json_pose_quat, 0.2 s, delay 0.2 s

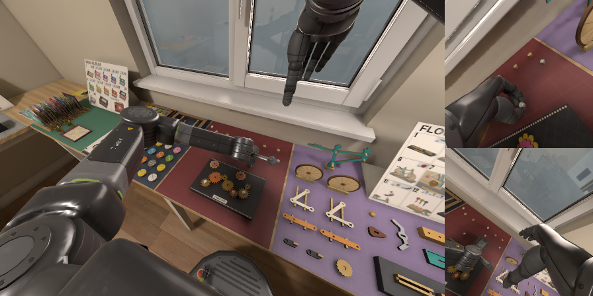R 437 28 431, 0 0 -100, 100 0 0, 96, tips 15 -12 123, 21 106 124, 4 106 125, -13 107 122, -28 104 102. L 518 93 25, -1 0 -100, -100 6 1, 7, tips 14 -35 125, 23 -57 126, 6 -57 125, -10 -40 60, -21 -40 55. Camera 109 34 574, 61 29 -74, 40 -92 -3
{"right": {"position": [0.437, 0.028, 0.431], "rotation": [0.001, -0.707, -0.707, 0.002], "gripper": 0.096, "thumb": [0.015, -0.012, 0.123], "index": [0.021, 0.106, 0.124], "middle": [0.004, 0.106, 0.125], "ring": [-0.013, 0.107, 0.122], "little": [-0.028, 0.104, 0.102]}, "left": {"position": [0.518, 0.093, 0.025], "rotation": [0.003, 0.685, -0.729, -0.001], "gripper": 0.007, "thumb": [0.014, -0.035, 0.125], "index": [0.023, -0.057, 0.126], "middle": [0.006, -0.057, 0.125], "ring": [-0.010, -0.040, 0.060], "little": [-0.021, -0.040, 0.055]}}

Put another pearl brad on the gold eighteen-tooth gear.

{"right": {"position": [0.436, 0.028, 0.432], "rotation": [0.000, -0.707, -0.707, 0.001]}, "left": {"position": [0.447, 0.120, 0.062], "rotation": [0.003, 0.684, -0.729, -0.001], "gripper": 0.000, "thumb": [0.015, -0.042, 0.123], "index": [0.023, -0.053, 0.124], "middle": [0.006, -0.054, 0.124], "ring": [-0.010, -0.041, 0.059], "little": [-0.021, -0.040, 0.054]}}
